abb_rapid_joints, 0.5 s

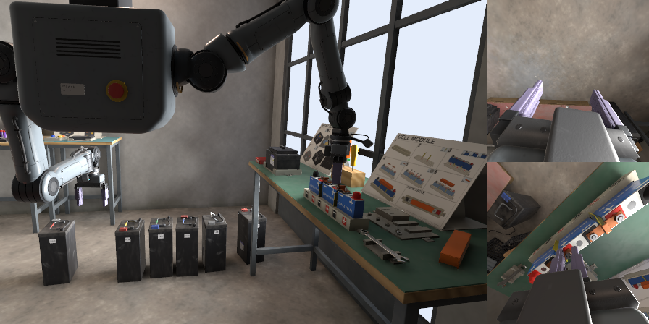R joints 0 129 -65 107 -21 24 29, 174 -680 943, 0 0 -100, 93 -37 0, 16. L joints 4 1 0 97 5 -100 -5, 454 259 751, 0 0 -100, 0 -100 0, 94. Torso joints 419. Base. Camera -770 -295 1175, 98 -7 -19, -6 -100 3
T_ROB_R: MoveAbsJ [0.2,128.9,-65.2,106.6,-21.4,23.5,29.1], vmax, fine, tool0;
T_ROB_R: g_MoveTo 16.0;
T_ROB_L: MoveAbsJ [3.8,0.9,0.2,96.6,4.5,-100.4,-4.7], vmax, fine, tool0;
T_ROB_L: g_MoveTo 94.0;
Set_torso [418.7];
Set_base [0.0,0.0,0.0];

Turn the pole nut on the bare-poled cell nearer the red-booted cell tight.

T_ROB_R: MoveAbsJ [-5.7,130.0,-65.6,106.6,-14.1,24.0,2.0], vmax, fine, tool0;
T_ROB_L: MoveAbsJ [3.8,0.8,0.2,96.5,4.5,-100.3,-4.7], vmax, fine, tool0;
